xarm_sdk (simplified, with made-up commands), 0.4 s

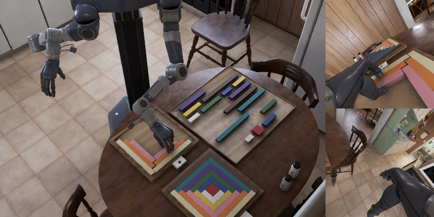R 332 -401 264, 0 0 -100, 88 -48 0, 96, tips 15 -12 123, 21 106 124, 4 106 125, -13 107 122, -28 104 102. L 650 47 33, 31 17 -93, -78 -51 -35, 29, tips 15 -24 124, 23 -69 125, 6 -69 125, -10 -40 64, -21 -39 58. Base. Camera 1575 -97 1434, -64 10 -76, 21 98 -5
right.set_servo_cartesian([331.8, -401.0, 263.5, -179.9, 0.0, 61.5])
right.set_gripper_position(850)
right.move_thumb(14.9, -12.0, 123.1)
right.move_index(21.1, 105.6, 124.2)
right.move_middle(3.9, 106.3, 125.3)
right.move_ring(-12.5, 106.7, 121.6)
right.move_little(-28.1, 104.4, 102.2)
left.set_servo_cartesian([650.4, 47.0, 33.5, -159.2, -1.3, -57.6])
left.set_gripper_position(259)
left.move_thumb(14.8, -24.5, 124.2)
left.move_index(23.5, -68.7, 125.5)
left.move_middle(6.1, -68.7, 125.1)
left.move_ring(-9.6, -40.3, 64.0)
left.move_little(-21.4, -39.2, 58.3)
base.move(0.0, 0.0, 0.0)

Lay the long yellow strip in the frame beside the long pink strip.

right.set_servo_cartesian([331.8, -401.1, 263.5, -179.9, 0.0, 61.5])
left.set_servo_cartesian([645.1, 47.8, 51.6, -159.5, -1.3, -57.6])
left.set_gripper_position(283)
left.move_thumb(14.8, -23.4, 124.2)
left.move_index(23.5, -70.7, 125.5)
left.move_middle(6.0, -70.7, 125.1)
left.move_ring(-9.6, -40.3, 65.4)
left.move_little(-21.3, -39.1, 59.5)
base.move(0.0, -0.1, 0.0)
